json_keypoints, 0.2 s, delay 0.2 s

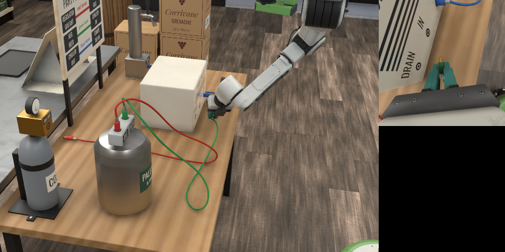R 725 -185 68, 43 -39 -81, -78 -61 -12, 15. Base. Camera 98 1369 1016, 36 -78 -52, -90 -44 3
{"arm": {"points": [673.3, -138.2, 166.2, 738.5, -174.4, 70.5, 710.9, -196.1, 66.4]}, "base": [0.0, 0.0, 0.000]}

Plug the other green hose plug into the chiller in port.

{"arm": {"points": [664.5, -179.2, 166.6, 732.5, -202.2, 69.9, 721.1, -219.0, 68.0]}, "base": [-0.1, 0.0, 0.000]}
